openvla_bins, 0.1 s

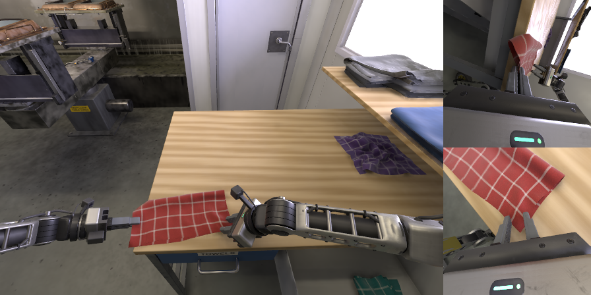R 17 229 551, -52 40 76, 48 -60 64, 26. L -262 227 566, 87 10 47, 40 -71 -58, 2. Base. Head 0 43. Camera 1360, 0 -73 -68

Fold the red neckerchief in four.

128 128 128 128 128 128 61 128 128 128 128 128 128 0 128 128 128 128 128
